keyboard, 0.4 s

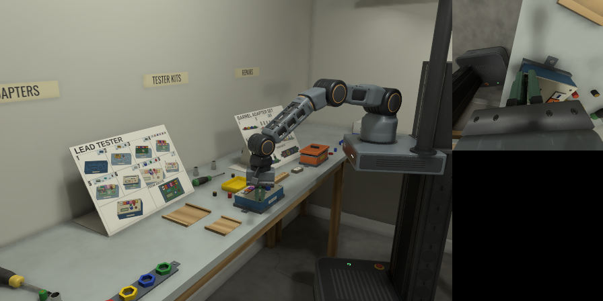R 115 481 1079, 0 100 0, -99 0 10, 8. Base. Camera 540, 0 28 96, 100 1 0

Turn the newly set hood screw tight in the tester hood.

> f1 s1 e7 z15
